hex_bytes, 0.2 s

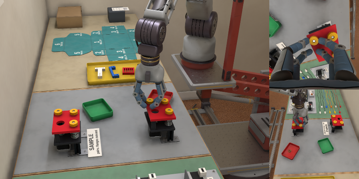R 49 585 939, 0 100 1, 98 0 -20, 22, tips 19 -19 147, 18 19 146, -18 12 146, -18 -13 146. Camera 1502, 0 50 87, 100 0 0

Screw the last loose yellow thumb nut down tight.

800800800800800800F9C8009836BD80062560980062F60C8009CD60E
